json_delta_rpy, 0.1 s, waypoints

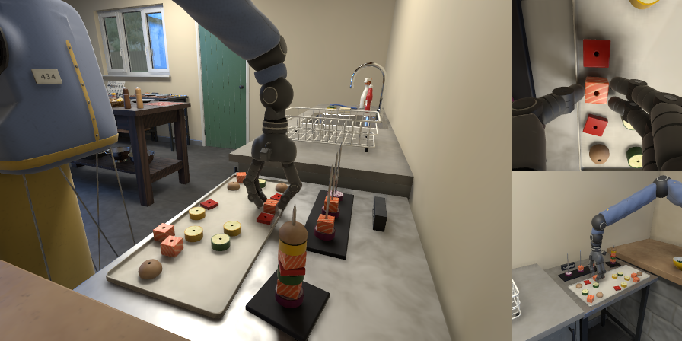R 801 -50 37, -1 -1 -100, -99 14 1, 33, tips 0 -28 177, 15 27 178, -15 28 178. Camera 917 -664 340, -24 91 -34, 97 25 1

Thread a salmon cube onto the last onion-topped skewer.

{"arm": {"position": {"x": 0.0, "y": 0.3, "z": 0.1}, "grip": 0.18, "thumb": {"thumb_x": 0.0, "thumb_y": 4.1, "thumb_z": -0.5}, "index": {"index_x": 0.0, "index_y": -2.8, "index_z": 0.0}, "middle": {"middle_x": 0.0, "middle_y": -4.1, "middle_z": -0.5}}}
